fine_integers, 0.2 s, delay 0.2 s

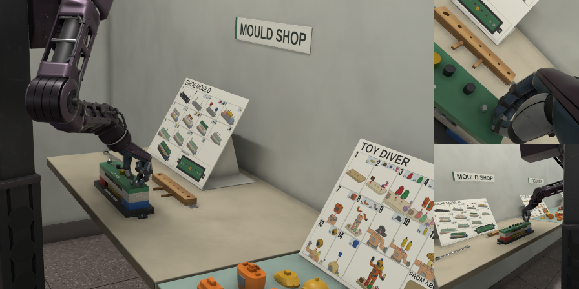R 196 -157 89, 0 1 -100, 97 -23 0, 5, tips 13 30 104, 20 45 104, 5 50 105, -8 36 47, -18 35 43. Base. Camera -674 -1326 594, 68 68 -27, 72 -70 4
19599,-15696,8876,-24557,-19489,-88,525,1339,2959,10446,2019,4518,10445,503,4970,10507,-817,3551,4728,-1821,3508,4288,0,0,0

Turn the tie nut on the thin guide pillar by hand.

19551,-15729,9076,-23460,-20851,-91,714,1347,2784,10456,2025,4738,10457,560,5195,10526,-824,3519,4741,-1775,3430,4320,-5,-9,-2
